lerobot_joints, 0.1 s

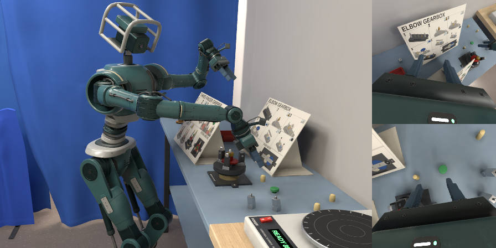R joints 89 32 -95 66 -92 53 7, 676 -174 115, 45 25 -86, 48 -88 0, 60. L joints 78 65 -33 125 -101 99 41, 442 279 367, 70 -12 -70, -17 -99 1, 50. Torso joints 404. Base. Camera 906 -1562 580, -34 91 -23, 93 36 3
{"right_j1.pos": 88.9, "right_j2.pos": 31.9, "right_j3.pos": -95.2, "right_j4.pos": 66.2, "right_j5.pos": -92.2, "right_j6.pos": 53.5, "right_j7.pos": 6.9, "right_grip.pos": 54, "left_j1.pos": 77.6, "left_j2.pos": 64.8, "left_j3.pos": -32.8, "left_j4.pos": 124.9, "left_j5.pos": -101.1, "left_j6.pos": 98.7, "left_j7.pos": 41.2, "left_grip.pos": 45, "t1.pos": 403.8, "forward.pos": 0.0, "left.pos": 0.0, "turn_left.pos": 0.0}

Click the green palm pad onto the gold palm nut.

{"right_j1.pos": 82.9, "right_j2.pos": 32.8, "right_j3.pos": -92.5, "right_j4.pos": 62.2, "right_j5.pos": -92.5, "right_j6.pos": 41.2, "right_j7.pos": 0.1, "right_grip.pos": 54, "left_j1.pos": 77.6, "left_j2.pos": 64.7, "left_j3.pos": -32.8, "left_j4.pos": 124.9, "left_j5.pos": -101.1, "left_j6.pos": 98.7, "left_j7.pos": 41.2, "left_grip.pos": 45, "t1.pos": 403.8, "forward.pos": 0.0, "left.pos": -0.1, "turn_left.pos": 0.0}
